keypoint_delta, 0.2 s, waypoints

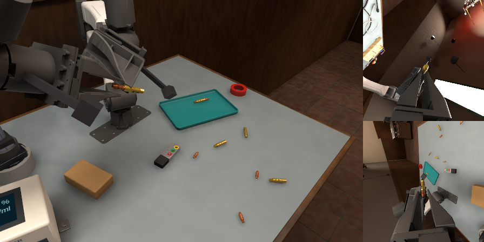R -92 220 357, 55 50 67, -20 86 -48, 19. L -77 234 384, -2 -14 -99, 52 -85 11, 9. Camera 527, 3 62 78, 100 -5 0

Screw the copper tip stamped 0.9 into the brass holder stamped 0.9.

R499503498501507494501483513 L500500500497506499502497500
